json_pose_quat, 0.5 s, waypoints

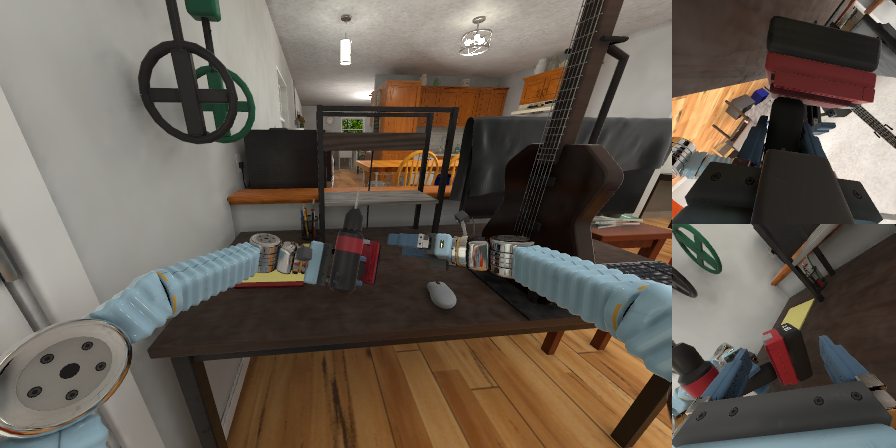R 569 -224 174, 65 74 -18, 53 -61 -59, 94. L 522 -106 137, -8 -97 -22, 45 -23 86, 45. Camera 66 -10 428, 93 -9 -35, -9 -100 0
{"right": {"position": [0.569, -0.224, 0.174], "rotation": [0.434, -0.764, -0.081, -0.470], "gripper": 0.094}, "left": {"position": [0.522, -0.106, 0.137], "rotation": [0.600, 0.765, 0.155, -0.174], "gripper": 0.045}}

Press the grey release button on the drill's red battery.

{"right": {"position": [0.601, -0.187, 0.165], "rotation": [0.433, -0.765, -0.082, -0.469]}, "left": {"position": [0.522, -0.106, 0.140], "rotation": [0.603, 0.764, 0.154, -0.174], "gripper": 0.036}}
